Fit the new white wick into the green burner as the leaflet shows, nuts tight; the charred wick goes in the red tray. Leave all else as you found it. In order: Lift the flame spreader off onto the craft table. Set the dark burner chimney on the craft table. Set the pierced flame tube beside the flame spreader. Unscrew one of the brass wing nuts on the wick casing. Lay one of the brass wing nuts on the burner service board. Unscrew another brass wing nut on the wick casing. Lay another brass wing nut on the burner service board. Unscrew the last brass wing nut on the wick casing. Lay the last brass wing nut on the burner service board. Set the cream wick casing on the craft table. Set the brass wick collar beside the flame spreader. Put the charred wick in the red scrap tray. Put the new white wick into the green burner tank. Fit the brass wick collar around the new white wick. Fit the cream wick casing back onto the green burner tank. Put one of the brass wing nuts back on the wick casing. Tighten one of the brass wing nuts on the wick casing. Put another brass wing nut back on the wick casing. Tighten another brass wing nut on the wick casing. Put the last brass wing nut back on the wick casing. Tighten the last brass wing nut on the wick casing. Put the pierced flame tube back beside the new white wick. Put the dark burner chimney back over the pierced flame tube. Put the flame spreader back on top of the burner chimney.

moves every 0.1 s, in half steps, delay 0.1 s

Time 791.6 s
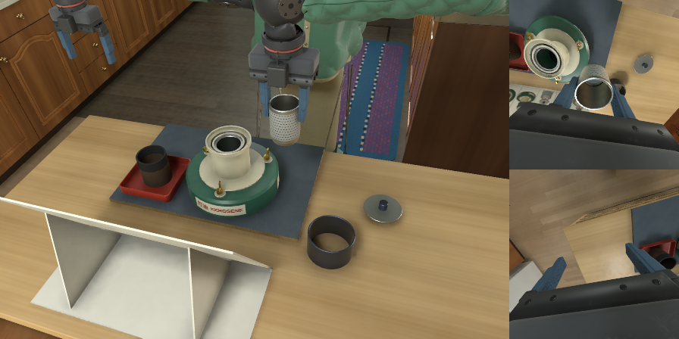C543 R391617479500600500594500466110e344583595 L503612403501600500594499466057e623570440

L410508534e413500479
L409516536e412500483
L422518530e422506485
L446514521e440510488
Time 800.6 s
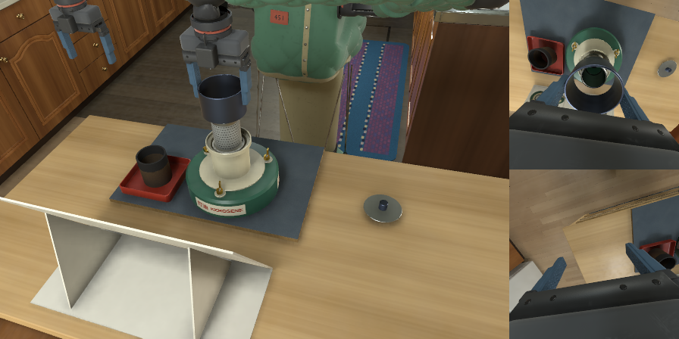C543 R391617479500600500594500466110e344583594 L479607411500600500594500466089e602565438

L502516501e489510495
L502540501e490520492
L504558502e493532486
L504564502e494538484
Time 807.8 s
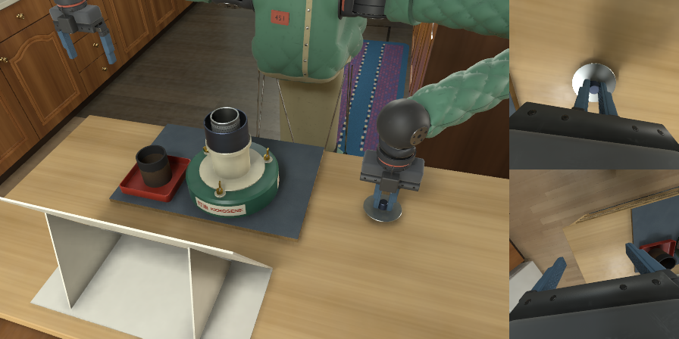C543 R391617479500600500594500466110e344583595 L559664390500600500594500466017e668598454

L468412510
L446410516e454464474
L428422522e441460469
L416430524e432462465
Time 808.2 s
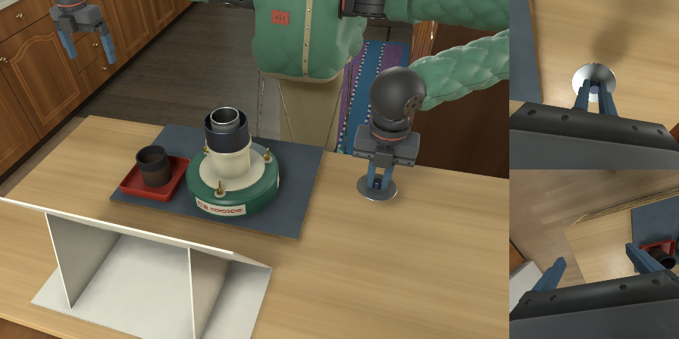C543 R391616479500600500594500466110e344583595 L550647392500600500594500466017e661590451

L414436525e428466465
L414436525e425466467
L413436527e424464470
L416434525
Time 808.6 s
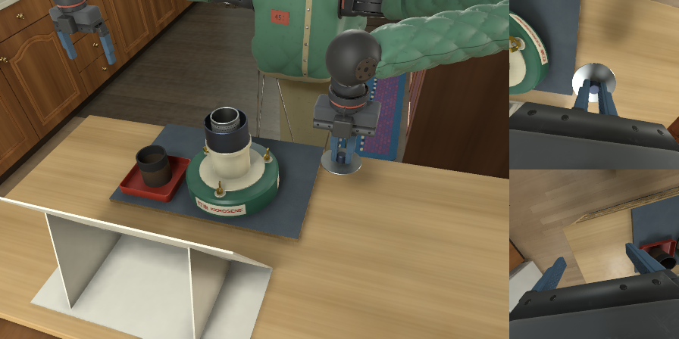C543 R391617479500600500594500466110e344583595 L533635397501600500594500466017e650584446

L416434525
L416436525
L416436525e414462482
L416436525
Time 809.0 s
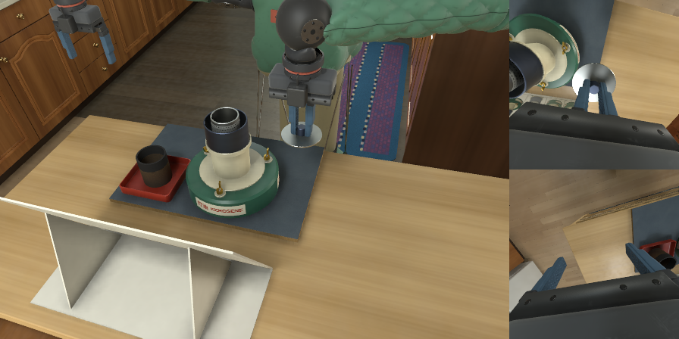C543 R391617479500600500594500466110e344583595 L514621402501600500594499466017e634576441

L413434527
L416438525499500502500
L416438525e407466494
L421460523
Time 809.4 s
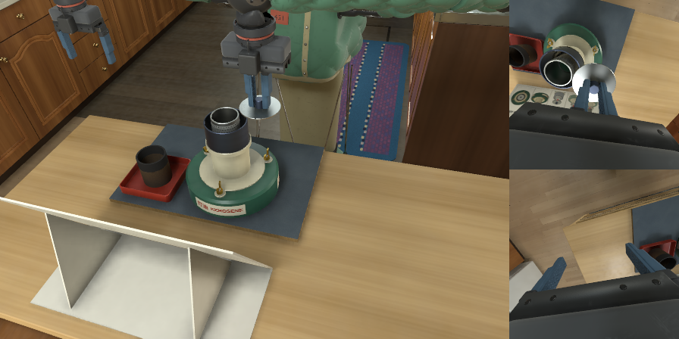C543 R391617479500600500594500466110e344583595 L494607407500600500594500466017e616567439

L435500521
L458530513
L481542505
L497536503
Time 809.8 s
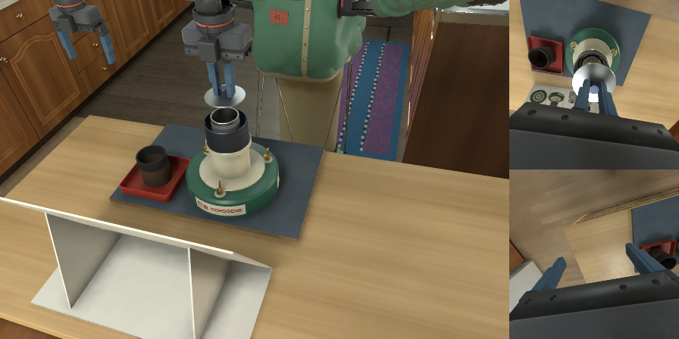C543 R391617479500600500594500466110e344583594 L479606411500600500594500466017e603564438

hold
hold
L503496503
hold
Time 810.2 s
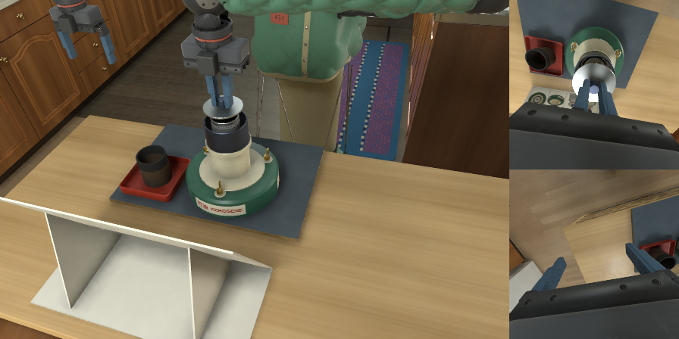C543 R391617479500600500594500466110e344583595 L479611412500600500594500466017e603567437

hold
hold
L506498500
hold
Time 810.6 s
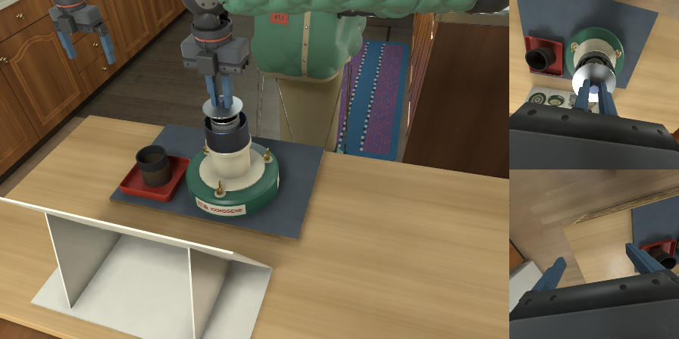C543 R391617479500600500594500466110e344583595 L478611412500600500594500466017e603567437

L504496502
hold
hold
L504506502
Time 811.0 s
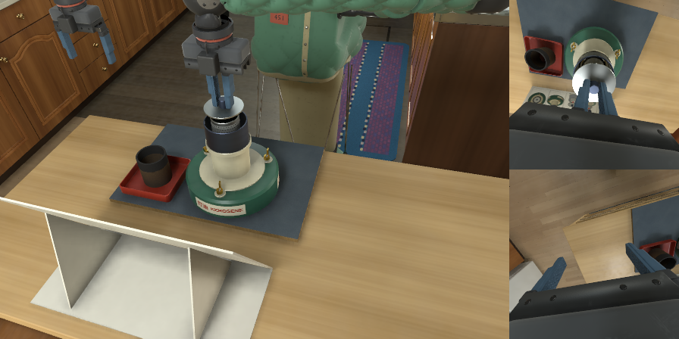C543 R391617479500600500594500466110e344583595 L479611411500600500594500466017e603567437

L503516503e489510495
L503518503e489510495
L502514501
L502508501
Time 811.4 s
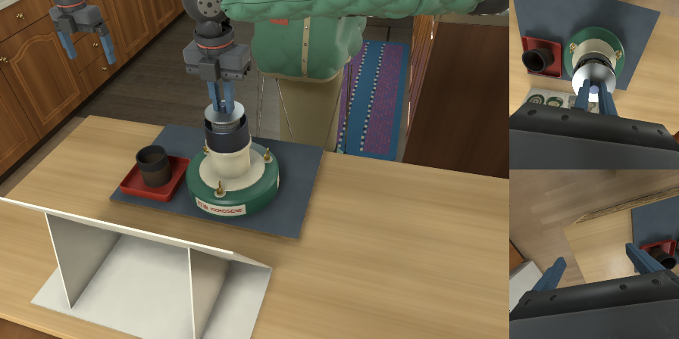C543 R391617479500600500594500466110e344583595 L479615412500600500594500466017e603568437

hold
hold
L504498502
L504498502500500500518
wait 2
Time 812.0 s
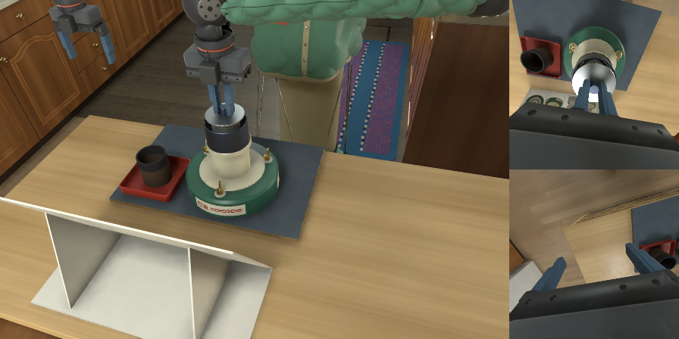C543 R391617479500600500594500466110e344583595 L479616412500600500594500466023e603568437

hold
L504492502
L504474502
L507454503500500500540
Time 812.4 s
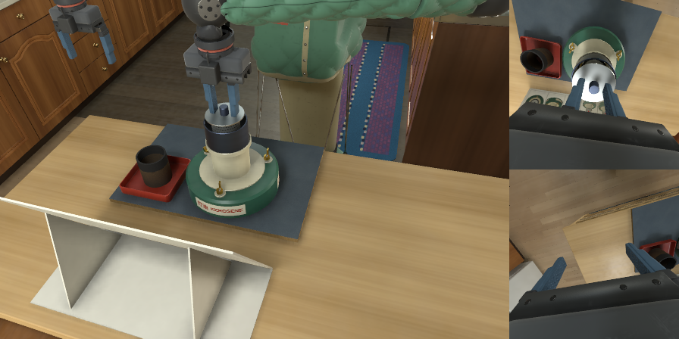C543 R391617479500600500594500466110e344583595 L479615412500600500594500466035e603567437

L526452511500500500540
L552462520500500500540
L579470529499500502535e564496512
L596476536e580498516
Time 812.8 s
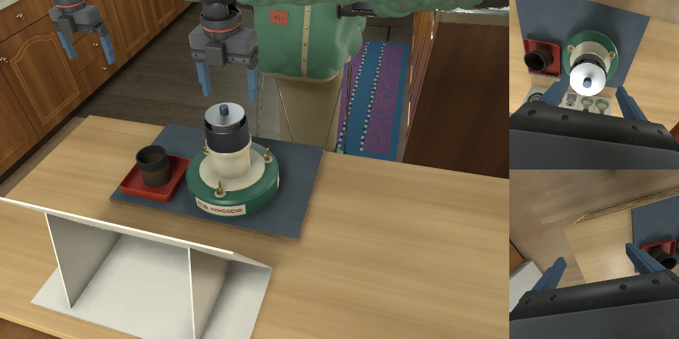C543 R391617479500600500594500466110e344583594 L486606414500600500594500466106e613565440

L606478538e587504519
L605480540e584508522
L601482538e579510524
L596480536e576512525
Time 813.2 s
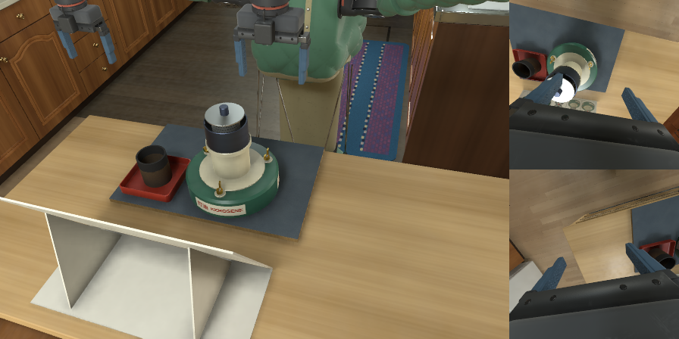C543 R391617479500600500594500466110e344583595 L506602421499600499594500466110e630565444

L577484528e559512520
L554488521
L528492512
L509496504
